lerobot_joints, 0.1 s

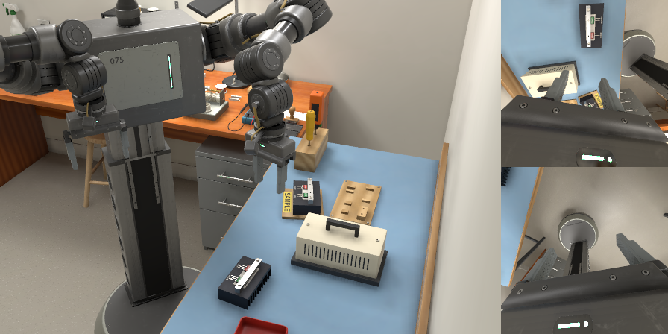R joints 118 29 -86 142 -80 28 -153, 346 -173 308, 0 0 -100, 0 -100 0, 110. L joints 119 16 -119 90 -69 27 -86, 570 164 272, 1 -1 -100, -93 -38 -1, 56. Torso joints 806. Base. Camera 1478 -301 941, -77 36 -52, 42 91 -1
{"right_j1.pos": 117.5, "right_j2.pos": 28.8, "right_j3.pos": -86.0, "right_j4.pos": 142.4, "right_j5.pos": -80.2, "right_j6.pos": 28.1, "right_j7.pos": -153.0, "right_grip.pos": 100, "left_j1.pos": 118.6, "left_j2.pos": 16.2, "left_j3.pos": -119.2, "left_j4.pos": 89.6, "left_j5.pos": -69.1, "left_j6.pos": 27.2, "left_j7.pos": -86.3, "left_grip.pos": 51, "t1.pos": 806.5, "forward.pos": 0.0, "left.pos": 0.0, "turn_left.pos": 0.0}

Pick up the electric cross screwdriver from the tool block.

{"right_j1.pos": 117.6, "right_j2.pos": 28.8, "right_j3.pos": -86.0, "right_j4.pos": 142.5, "right_j5.pos": -80.2, "right_j6.pos": 28.1, "right_j7.pos": -152.9, "right_grip.pos": 100, "left_j1.pos": 121.6, "left_j2.pos": 26.4, "left_j3.pos": -120.2, "left_j4.pos": 101.4, "left_j5.pos": -69.7, "left_j6.pos": 24.6, "left_j7.pos": -91.0, "left_grip.pos": 51, "t1.pos": 806.5, "forward.pos": 0.1, "left.pos": 0.0, "turn_left.pos": 0.0}
